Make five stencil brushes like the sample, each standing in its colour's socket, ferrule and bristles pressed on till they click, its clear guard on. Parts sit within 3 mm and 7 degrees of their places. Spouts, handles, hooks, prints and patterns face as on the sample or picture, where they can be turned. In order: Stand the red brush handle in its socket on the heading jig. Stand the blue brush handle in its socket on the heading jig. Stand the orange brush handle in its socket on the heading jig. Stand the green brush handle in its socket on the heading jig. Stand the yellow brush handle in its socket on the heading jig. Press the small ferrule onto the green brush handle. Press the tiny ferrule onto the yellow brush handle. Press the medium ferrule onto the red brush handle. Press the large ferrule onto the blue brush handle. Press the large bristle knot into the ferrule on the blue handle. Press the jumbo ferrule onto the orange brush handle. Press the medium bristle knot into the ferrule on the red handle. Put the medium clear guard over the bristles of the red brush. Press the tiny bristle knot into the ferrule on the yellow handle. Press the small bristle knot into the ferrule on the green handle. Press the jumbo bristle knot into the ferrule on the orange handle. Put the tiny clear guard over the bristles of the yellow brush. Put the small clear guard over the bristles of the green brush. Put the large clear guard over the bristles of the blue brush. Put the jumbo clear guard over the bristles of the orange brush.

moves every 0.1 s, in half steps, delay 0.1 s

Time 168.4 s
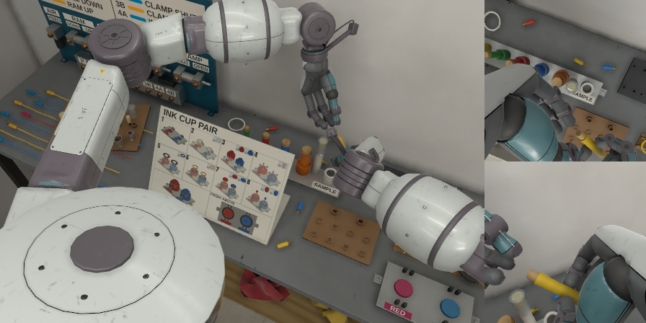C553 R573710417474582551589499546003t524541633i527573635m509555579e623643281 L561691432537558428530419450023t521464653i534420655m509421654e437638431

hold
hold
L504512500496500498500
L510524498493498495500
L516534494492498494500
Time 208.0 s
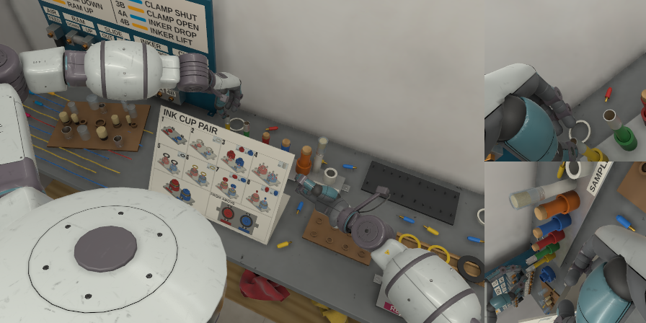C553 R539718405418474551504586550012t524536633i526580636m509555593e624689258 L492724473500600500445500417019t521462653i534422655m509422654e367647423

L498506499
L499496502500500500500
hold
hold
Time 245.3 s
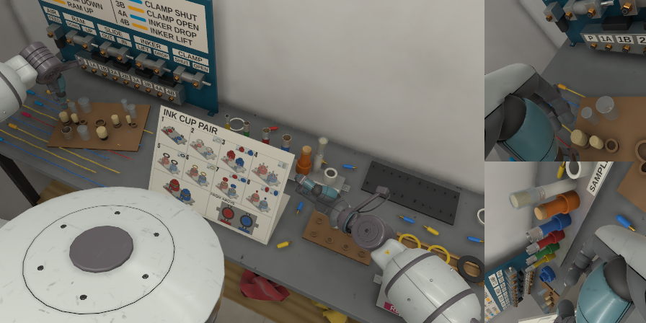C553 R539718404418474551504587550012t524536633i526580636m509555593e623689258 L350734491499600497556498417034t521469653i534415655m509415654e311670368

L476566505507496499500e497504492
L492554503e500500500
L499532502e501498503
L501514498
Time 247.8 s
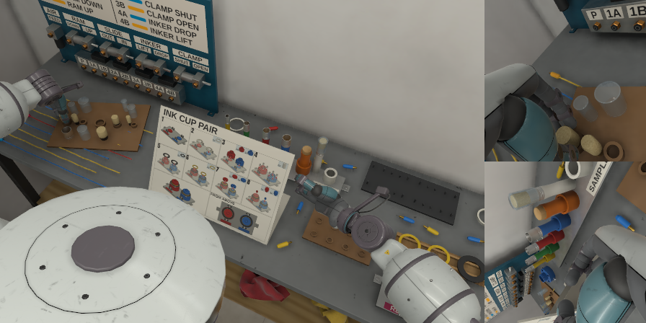C553 R539718405418474551504586550012t524536633i526580636m509555593e623689258 L348753494500600500557500418021t521466653i534425655m509424655e313668372

Lt501491498i499505498m500502498
Lt501489497m499503498
L501492498t501490498i499505498
L500476500i499506498m500504499
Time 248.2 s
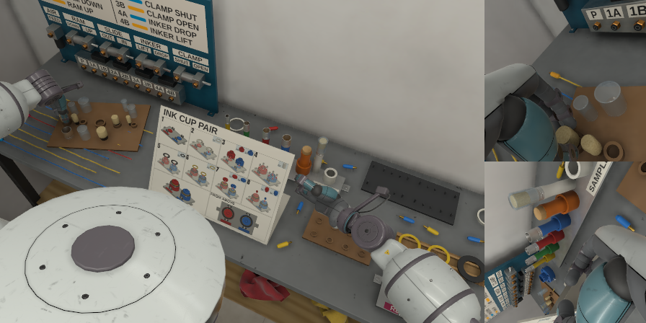C553 R539718405418474551504586550012t524536633i526580636m509555593e623689258 L348753494500600500557500418019t521464653i534425655m509424654e313668372

L500452500e496510490
L500430500
L505414498
L518406494498502499500
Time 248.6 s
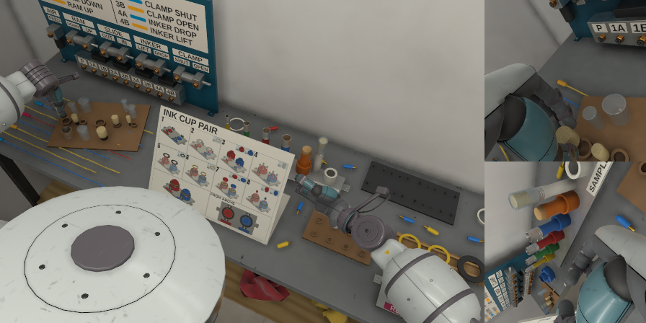C553 R539718405418474551504586550012t524536633i526580636m509555593e623689258 L348740494500600500557500418019t521464653i534425655m509424654e312670369

L539412490498506499500
L560426486500508500500e505500509
L581440482500510500500e507500514
L595450479500512500500e510492522
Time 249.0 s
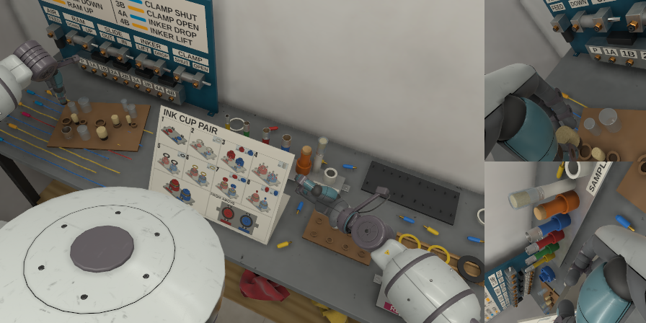C553 R539718405418474551504586550012t524536633i526580636m509555593e623689258 L362722491500600500552500415019t521464653i534425655m509424654e312669370

L601458475497514501500e513486527
L604460474497514501500e515484530
L606458475500514500500e518482534
L608460476500514500500e519478536
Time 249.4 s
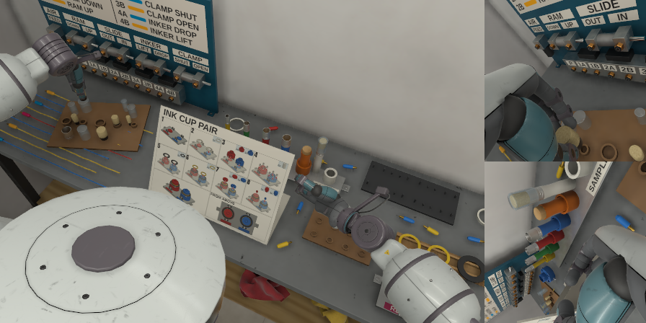C553 R539718405418474551504586550012t524536633i526580636m509555593e623689258 L381714486499600500544501410019t521464653i534425655m509424654e315666376

L607468473498514499500e526478541
L609470474498514499500
L608470476498514499500
L609476474498514499500
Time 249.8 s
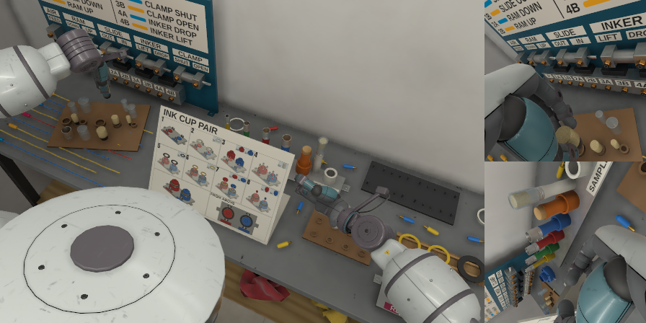C553 R539718405418474551504586550012t524536633i526580636m509555593e623689258 L403708480499600500535500406019t521464653i534425655m509424654e321661385

L610478475499514497500
L610480475500514500500
L611482473500516500500
L611482473500516500500
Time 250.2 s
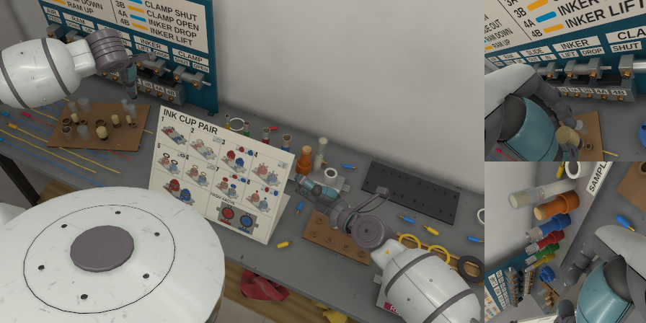C553 R539718405418474551504586550012t524536633i526580636m509555593e623689258 L429703474499600500524501403019t521464653i534425655m509424654e330655396

L611484473498514499500e558462553
L611484473498514499500e563458552
L610480475501514498500e565460551
L609484472500514500500e568466550
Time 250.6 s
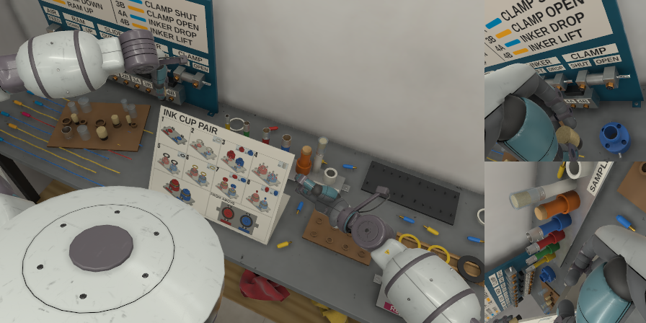C553 R539718405418474551504587550012t524536633i526580636m509555593e623689258 L452700469499600500514500401019t521464653i534425655m509424654e343647408

L611480473499514497500e571462547
L611486473498516499500e578462546
L611486473500516500500e582462543
L611488473500514500500
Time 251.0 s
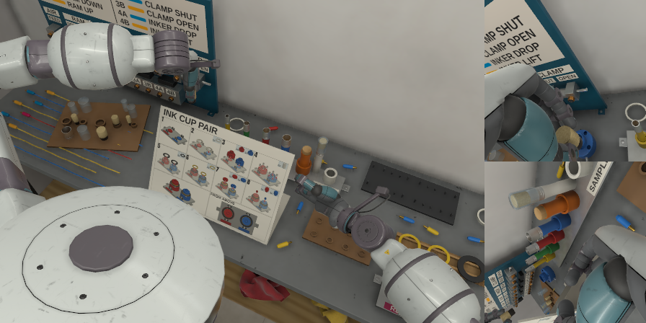C553 R539718405418474551504586550012t524536633i526580636m509555593e623689258 L475697463499600500503500400019t521464653i534425655m509424654e360639417

L613490474501514498500
L611498473501514498500e587476535
L611500473501514498500e589476531
L611502473500514500500e592478528
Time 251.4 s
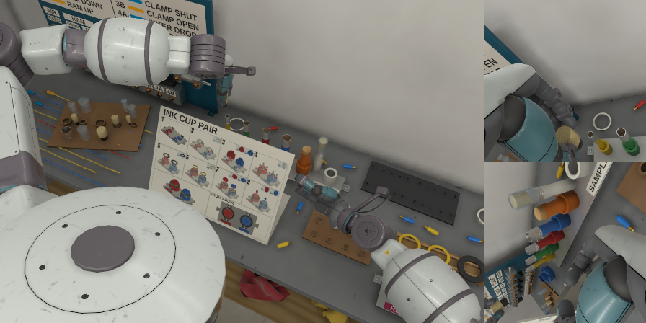C553 R539718405418474551504586550012t524536633i526580636m509555593e623689258 L498696458499600500493500400019t521464653i534425655m509424654e379633425

L611506473500516500500e596486525
L611512473500516500500e597490521
L609510474499514497500e593494517
L600510475499512497500e585500514
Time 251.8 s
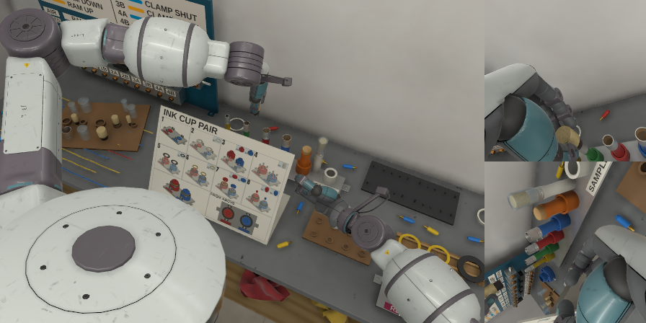C553 R539718405418474551504586550012t524536633i526580636m509555593e623689258 L519697453499600500484500401019t521464653i534425655m509424654e400631430

L585524479501512498500e578508511
L570540484501510498500e563514509
L546562489501506498500e546522509
L522572494
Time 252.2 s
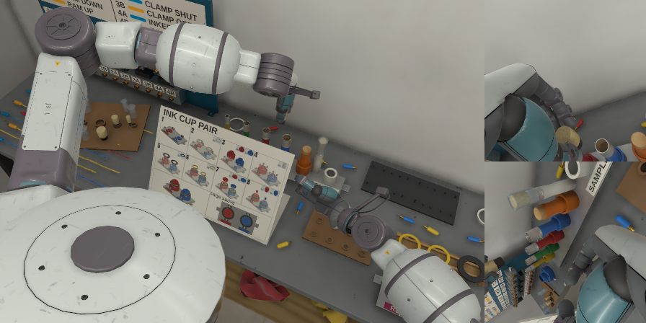C553 R539718405418474551504586550012t524536633i526580636m509555593e623689258 L534705449499600500477500403019t521464653i534425655m509424654e414633432

L504568500
L500552500
L500530500
L500512500
